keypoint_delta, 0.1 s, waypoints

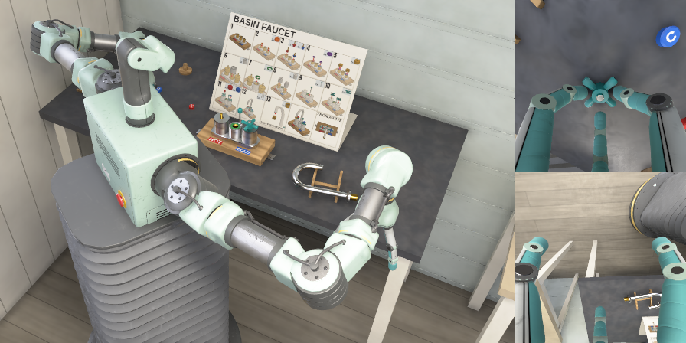R 298 1097 883, 0 100 0, -52 0 85, 142, tips 0 -82 147, 71 41 147, -71 41 147. L -349 1342 1665, 0 100 0, 59 0 81, 40, tips 0 28 147, 24 -14 147, -24 -14 147. Base. Camera 2205, 2 71 71, 100 -3 0

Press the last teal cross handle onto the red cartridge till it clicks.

R501500499499501501499501501t500500500 L500502500494500491507500509t500491500i493504500m507504500 B500500500
